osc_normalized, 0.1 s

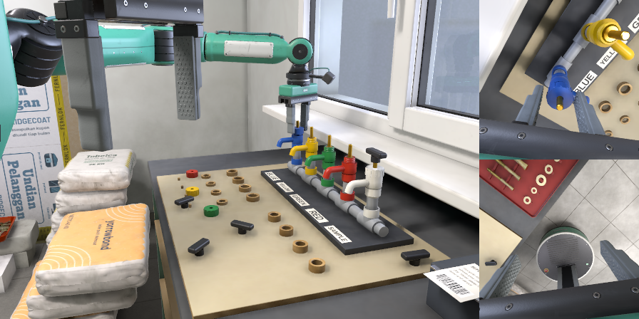R 557 -38 344, 0 0 -100, 0 -100 0, 110. L 437 789 162, 0 0 -100, -42 -91 0, 43. Base. Camera 760 -305 403, -40 87 -28, 91 41 -2

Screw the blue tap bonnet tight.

[0.000, 0.000, 0.000, 0.000, 0.000, 0.000, -1.00, -0.003, -0.001, 0.003, 0.000, 0.002, 0.355, 0.21, 0.000, 0.000, 0.000]
